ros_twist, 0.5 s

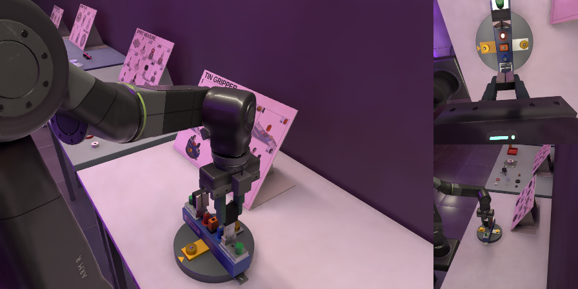R 402 93 162, 0 -1 -100, 100 -5 0, 32. Base. Camera 83 -276 613, 53 68 -51, 79 -61 0

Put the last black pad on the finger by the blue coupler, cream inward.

twist: {linear: {x: 0.001, y: 0.001, z: -0.048}, angular: {x: 0.02, y: -0.01, z: 0.00}}
gripper: {position: 0.022}
cmd_vel: {linear: {x: 0.000, y: 0.000}, angular: {z: 0.000}}
